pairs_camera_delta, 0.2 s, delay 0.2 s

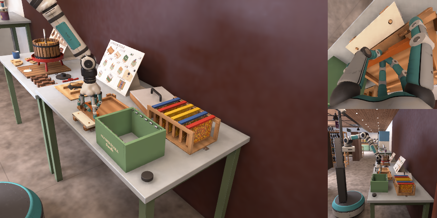R -373 -3 1360, -6 89 46, 76 -26 60, 10, tips 0 -14 146, 89 -29 145, 7 11 145, -7 10 147, -89 -29 145. Base. Camera 718, 6 -89 -46

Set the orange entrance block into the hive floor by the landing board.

position x=+1 y=+2 z=+3 rotation rx=+0.1 ry=-1.2 rz=+0.2 grip=-4 thumb thumb_x=+0 thumb_y=+26 thumb_z=-18 index index_x=+0 index_y=+0 index_z=+0 middle middle_x=-6 middle_y=-19 middle_z=-12 ring ring_x=+7 ring_y=-23 ring_z=-15 little little_x=-1 little_y=+0 little_z=+0 | base forward=+0 left=+0 turn_left=+0.0
